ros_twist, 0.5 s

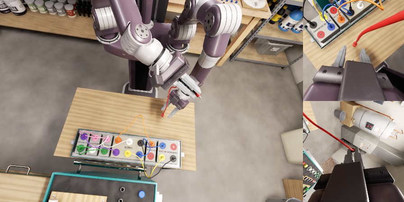R 477 181 487, 32 83 -45, -37 55 75, 10. L 411 170 127, 44 -41 -80, -75 -66 -8, 44. Base. Camera 706 28 873, -42 6 -90, -8 99 11

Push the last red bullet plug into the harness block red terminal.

right_twist: {linear: {x: 0.000, y: 0.001, z: 0.000}, angular: {x: 0.00, y: 0.00, z: 0.00}}
right_gripper: {position: 0.000}
left_twist: {linear: {x: -0.001, y: 0.000, z: 0.000}, angular: {x: 0.00, y: 0.00, z: 0.00}}
left_gripper: {position: 0.044}
cmd_vel: {linear: {x: 0.000, y: 0.000}, angular: {z: 0.000}}
